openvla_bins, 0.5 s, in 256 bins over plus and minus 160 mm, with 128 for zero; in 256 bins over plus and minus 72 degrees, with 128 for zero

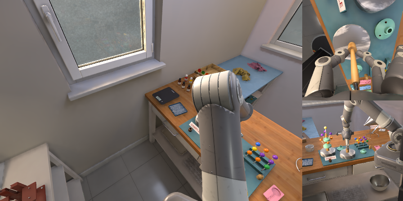R 436 240 832, 5 70 71, 94 -27 20, 20, tips 0 -23 176, 30 123 158, 0 21 178, -30 123 158. Base. Camera 871, 0 -71 -70

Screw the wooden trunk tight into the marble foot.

128 128 128 128 58 59 34 128 128 128 128 128 127 128 128 128 128 129 127 128 128 128
